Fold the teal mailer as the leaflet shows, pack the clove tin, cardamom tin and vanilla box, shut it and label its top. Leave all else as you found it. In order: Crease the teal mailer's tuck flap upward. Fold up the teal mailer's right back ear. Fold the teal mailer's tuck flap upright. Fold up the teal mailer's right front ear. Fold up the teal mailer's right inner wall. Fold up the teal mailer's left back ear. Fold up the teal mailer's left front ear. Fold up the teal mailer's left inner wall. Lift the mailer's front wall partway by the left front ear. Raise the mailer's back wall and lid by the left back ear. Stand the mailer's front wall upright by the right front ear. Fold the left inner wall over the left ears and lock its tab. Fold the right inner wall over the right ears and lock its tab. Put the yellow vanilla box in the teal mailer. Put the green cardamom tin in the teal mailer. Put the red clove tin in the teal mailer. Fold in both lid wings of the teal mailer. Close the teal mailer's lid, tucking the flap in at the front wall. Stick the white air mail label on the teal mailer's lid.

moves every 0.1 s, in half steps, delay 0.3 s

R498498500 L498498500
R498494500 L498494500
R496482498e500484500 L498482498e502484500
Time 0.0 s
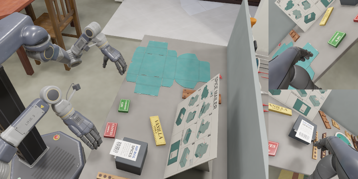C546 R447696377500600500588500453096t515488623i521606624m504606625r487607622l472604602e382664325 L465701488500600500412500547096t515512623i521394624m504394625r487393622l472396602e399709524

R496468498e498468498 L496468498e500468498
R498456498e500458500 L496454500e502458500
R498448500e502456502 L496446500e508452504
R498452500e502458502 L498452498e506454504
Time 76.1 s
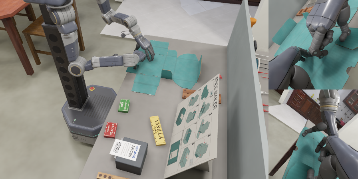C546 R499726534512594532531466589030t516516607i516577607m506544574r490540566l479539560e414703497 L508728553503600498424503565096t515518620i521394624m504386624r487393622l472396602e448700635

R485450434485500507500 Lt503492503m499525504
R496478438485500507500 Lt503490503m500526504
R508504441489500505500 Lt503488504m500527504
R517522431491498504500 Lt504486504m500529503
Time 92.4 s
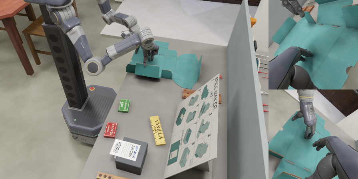C546 R513701510498600492534509594096t515490623i523604625m506599625r490540564l478539556e444683474 L508728553502600499424502564096t514513623i521395624m506385623r487393622l472396602e448700634

Lm498517504
Rl500500502 Lt503490503m498519504
R500498500l500500501 Li501499499m498520504
R499480494500502500500 Lt503490503m498522504
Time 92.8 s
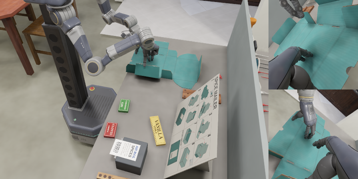C546 R514701510498600492534509594096t515487623i524604625m506606625r490540566l479539558e444683474 L508728553502600499424502565096t514514622i521395624m505385623r487393622l472396602e448699634

R502460490502506499500 Lt503489503i501498499m498523504
R514464502504518498500 Lm498525504
R525478517504530498500 L497532508t504488504i501499500m498526504
R532492527505536497500 L497520508t504487504m499527504
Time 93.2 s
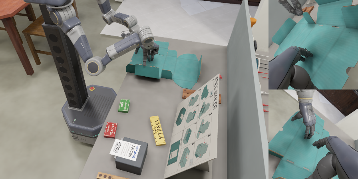C546 R513698509498600492535508593096t515487623i524604625m506606625r490540566l479539559e445683474 L508728553502600499424502565096t514514622i521395624m505386623r487393622l472396602e448699635

R534500531505538496500 L498508510i500501501m499529504
R534506526505536496500 L500496509503500505500t504488503m499527503
R533510520503536497500 L502488508m499522502
R533516514503536497500 L513482509503506503500t501500500m500510501
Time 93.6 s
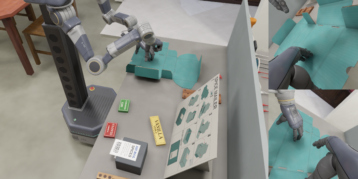C546 R519694513498600496555504583096t515487623i524604625m506606625r490540566l479539559e447682475 L508728553502600499424502565096t515512623i522394624m504391625r487393622l472396602e448699635

R533520509503536497500 L528474513501514502500t498509498m501491500
R533526505501536497500 L535472515500516500500t497510497m501484499
R534530502500538500500 L537474514500516500500m501483498
R535532499500538500500 L540482515500518500500m500488498
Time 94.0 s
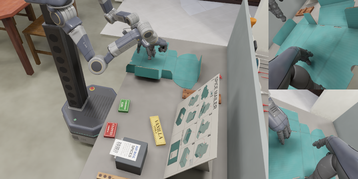C546 R527696517499600499576501565096t515487623i524604625m506606625r490540566l479539559e447685479 L511724555500600500427500568083t518503625i521395624m503415628r487393622l472396602e452698636

R536534497499536498500 L541488517500520500500
R535536495499536498500 L541490517500518500500
R535540495499536498500 L540490515500518500500t500501500e539470517
R535544495499536498500 L540492515500518500500e538468516
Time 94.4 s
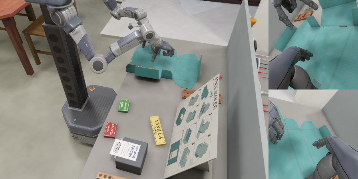C546 R536703517499600500592501540096t515487623i524604625m506606625r490540566l479539559e447686483 L520719558500600500437500578096t515511623i521395624m504396626r487393622l472396602e462693640

R532550494499534498500 L541494517500518500500e534472511
R526568495502528499500 L541494517499518498500e532474507
R518582496502520499500 L538492516499518498500
R508564498499512498500 L532492512500516500500
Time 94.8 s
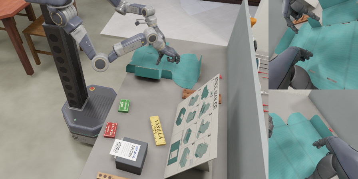C546 R544713516500600500599500514096t515487623i524604625m506606625r490540566l479539559e449687487 L529718561500600501449499586096t515513623i521395624m504394625r487393622l472396602e471686644

R500536500 L524496509500512500500
R497520499 L519496509500510500500
R495518498 L519496507500510500500
R495522498m500501501e502496495 L512498503
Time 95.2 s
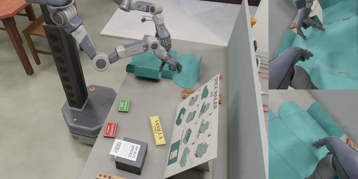C546 R548727515500600500600500501096t515487623i524604625m506606625r490540566l479539559e448689491 L537716564500600500460500592096t515513623i521395624m504394625r487393622l472396602e477681645

R497526499
R495528498
R493532499t501502501m500503501
R493534499t501503501
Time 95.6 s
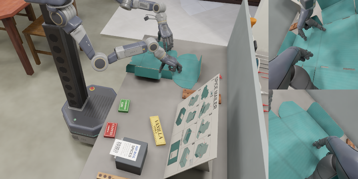C546 R548728515503600500600497500096t515486622i524604625m506605625r490540566l479539559e447690491 L540715566500600500465500594096t515513623i521395624m504394625r487393622l472396602e480678644

R493536499t501504501m500504501
R492538497t501505502m500505502
hold
Rt501507502m500506501
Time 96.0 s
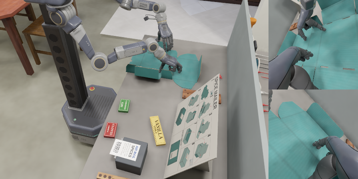C546 R549728515504600499600496500096t514485622i524604625m506604625r490540566l479539559e447689490 L540715566500600500465500594096t515513623i521395624m504394625r487393622l472396602e480678644

Rm500507501
Rt502507503m500508501
R493538499t502508503
Rm500509500 L505502497
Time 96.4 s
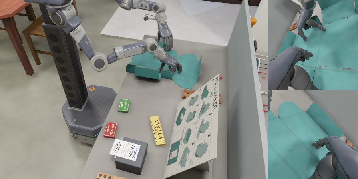C546 R548728515505600499600495500096t515485622i524604625m506604625r490540566l479539559e447689490 L540715566500600500465500594096t515513623i521395624m504394625r487393622l472396602e480678644

Rt502508503 L507504497
Rt502508503 L507504497
Rm500510499
Rt502508502
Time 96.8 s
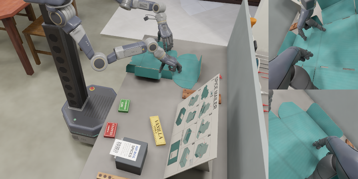C546 R548728515505600499600495500096t515486622i524604625m506604626r490540566l479539559e447690490 L540715566500600500465500594096t515513623i521395624m504394625r487393622l472396602e481678644

Rt502509502
Rt502510503
Rm500503500 Li499500500m500508500r500502501
Rt503511504m500500501 Li497500499m500535493r500525500l501510505
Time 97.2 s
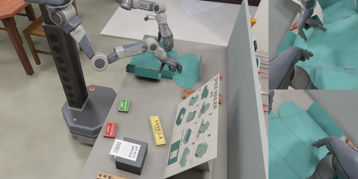C546 R548728515504600499600496500096t515485622i524604625m506610625r490540566l479539559e447689490 L541716566500600500465500594096t515513623i521395624m504394625r487393622l472396602e481678644

Rt503512503i500502499m500497501 Li495500499m501555471r501555484l504540505
Rt503512504m500496502 Li495499499m502549455r502559458l507562483
Rt503512504i500503499m500494502 Li498497499m500526462r502538446l506552457
Rt503511504m500493503 Li498495498m501508477r502513462l503524456
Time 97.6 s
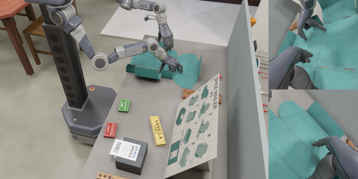C546 R548728515503600500600497500096t515486622i524604625m506614624r490540566l479539559e448689490 L541716566500600500465500594090t515513623i519396625m504418622r487409623l472402605e481678644

Rm500492503 Li499497499m501501495l500502473
Rt503513504i500503499m500490503 Lm501500495r500500496l500500493
Rm500489503 Ll501500498
Rt503514504i500499500m500488503 Ll501500498
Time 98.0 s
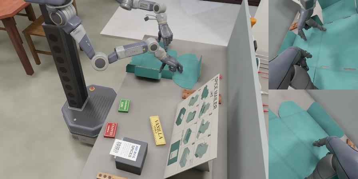C546 R549728515503600500600497501096t515486622i524606624m506613624r490540566l479539559e448689490 L541716566500600500465500594071t515513623i516396624m506456577r490460568l479462566e481678644

Rt503515504m500487503 Ll501500498
Rm500485503 Ll500500499
Rt503516504m500484503
Rm500483503
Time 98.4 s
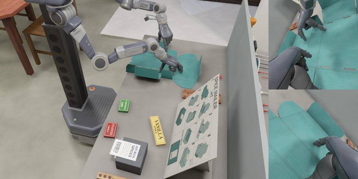C546 R549728515503600500600497501096t515485622i523606624m506613624r490540566l479539559e448689490 L541716566500600500465500594072t515512623i516395624m506456574r490460566l479461560e481678644

Rt503518505m500482503
Rm500481503
Rt503519505m500480503
Rt503520505m500479503 L504502498500502500500t500488502i500506502
Rm500478503 L512504501498508501500t500484501i500511502
Rt503521505m500478503 L519506502497512499500t499485498i499512501
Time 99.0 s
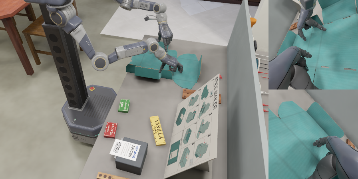C546 R549728515503600500600497501096t515485622i524606624m506612624r490540566l479539559e448689490 L541716566500600500465500594072t515512623i516395624m506456574r490460566l479462560e481678644

Rt503521505m500478503 L526508504497516499500t499489492i499511497
Rt503521505 L530510504498518501500t500488485i499509492
Rt503522505m500479503 L533512505498520501500t501490485i501512482
L536512506497522499500t501493497i501510495r500500499l500499499
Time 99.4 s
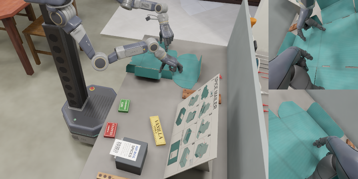C546 R549728515503600499600497501096t515485622i524606624m506609624r490540566l479539559e448689490 L543717566500600499470501595051t515497624i515406626m506456574r490460566l479462560e482677643

L536514506497524499500t500500498i500499498r500499500
Rt502523506m500483503 L537514505497522499500t500500499i500501498
L537516505497522499500t500490496i501511494m500500498r500500499l501500499
Rt502523505m500486503 L535522504497522499500t500501499i500499498m500501500r500501500l501500500
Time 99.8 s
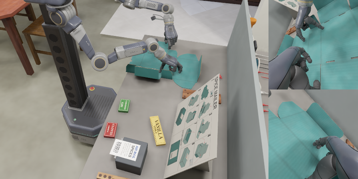C546 R549728515504600499600496501096t516486622i524606624m506604625r490540566l479539559e447689490 L551719567500600497487503599030t516484611i515421614m506456574r490460566l479461560e489673637

Rt502523505m500487502 L529534502498518501500t500499500i500500499
Rm500488503 L522542501500514500500t500493498i501507496m500500499r500500498l500500499
Rt502523505m501488503 L518544501499510498500t500502499i500499499m500500501r500499500l500500501
Rm501489503 L513538499499506498500t501495498i501504499m500500499r500499499l500500499
